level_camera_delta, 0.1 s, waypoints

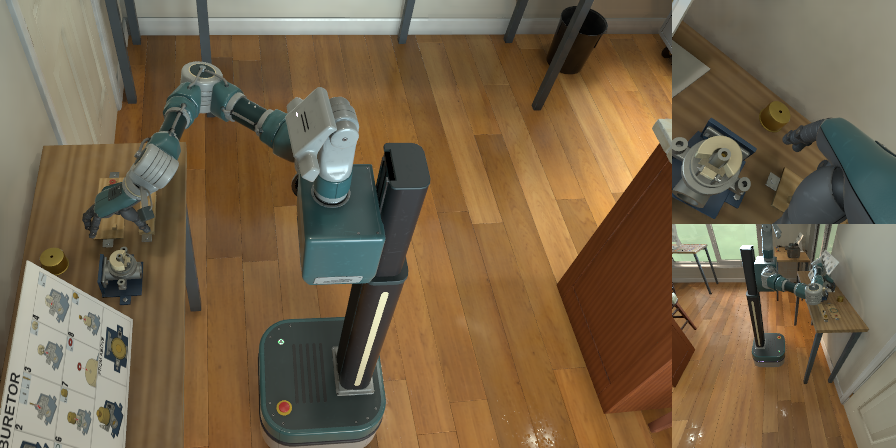R -372 1225 841, 0 100 0, -99 0 -13, 96, tips 15 -12 123, 23 105 124, 6 105 125, -10 41 65, -22 39 59. Base. Camera 2193, 8 81 59, 100 -9 0

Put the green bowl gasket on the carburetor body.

R491506520500485500481t500512501i500489501m501489500r500500500l500500500 B500500501
